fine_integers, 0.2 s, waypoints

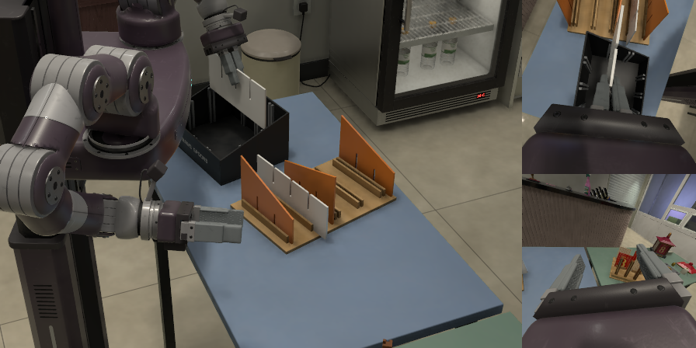R 255 -298 296, 100 -1 -7, 2 -91 41, 94. L 220 392 190, 34 -47 -81, -81 -59 0, 8. Base. Camera 336 -1413 1187, -3 82 -58, 100 3 0
25528,-29791,29647,20584,4426,19162,9400,21980,39179,18999,24486,-12485,7931,809,0,0,0

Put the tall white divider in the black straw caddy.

25516,-29809,29644,20587,4420,19164,9400,21971,39224,18444,24422,-12415,7933,0,67,-64,-10
